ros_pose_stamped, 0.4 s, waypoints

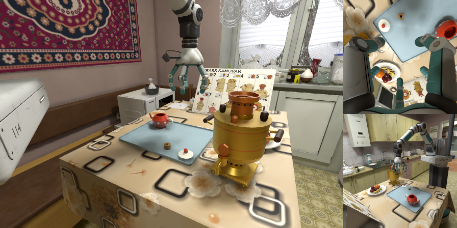R 623 224 1006, -1 -1 -100, 84 54 -1, 108, tips 0 -62 146, 59 -19 146, 36 51 146, -36 50 146, -59 -19 146. Base. Camera 249 -301 1135, 45 82 -35, 87 -49 -3
pose: {position: {x: 0.6227, y: 0.2245, z: 1.0061}, orientation: {x: -0.479, y: -0.878, z: 0.005, w: 0.002}}
gripper: {position: 0.1079}
thumb: {thumb_x: 0.0000, thumb_y: -0.0620, thumb_z: 0.1464}
index: {index_x: 0.0594, index_y: -0.0191, index_z: 0.1460}
middle: {middle_x: 0.0362, middle_y: 0.0506, middle_z: 0.1461}
ring: {ring_x: -0.0364, ring_y: 0.0499, ring_z: 0.1463}
little: {little_x: -0.0591, little_y: -0.0189, little_z: 0.1463}
base: {forward: 0.0000, left: 0.0000, turn_left: 0.000}

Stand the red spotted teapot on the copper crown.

pose: {position: {x: 0.6061, y: 0.3506, z: 0.9254}, orientation: {x: -0.494, y: -0.869, z: 0.003, w: 0.002}}
gripper: {position: 0.1084}
thumb: {thumb_x: 0.0000, thumb_y: -0.0617, thumb_z: 0.1463}
index: {index_x: 0.0598, index_y: -0.0192, index_z: 0.1460}
middle: {middle_x: 0.0363, middle_y: 0.0503, middle_z: 0.1461}
ring: {ring_x: -0.0360, ring_y: 0.0496, ring_z: 0.1462}
little: {little_x: -0.0589, little_y: -0.0189, little_z: 0.1463}
base: {forward: 0.0002, left: 0.0000, turn_left: 0.000}
